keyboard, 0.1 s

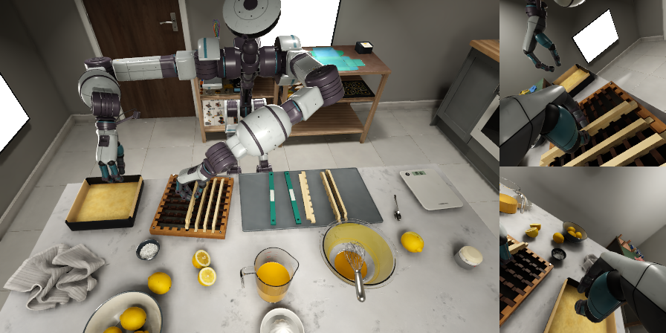R -476 735 718, -1 100 0, -3 0 -100, 15, tips 21 40 153, 30 75 154, 6 76 155. L -218 837 709, -5 100 -2, 100 5 -8, 5, tips 21 -46 152, 30 -71 154, 6 -71 154. Base. Camera 913, 0 70 72, 100 0 0

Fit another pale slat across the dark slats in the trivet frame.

R> x1 L> f1 x5
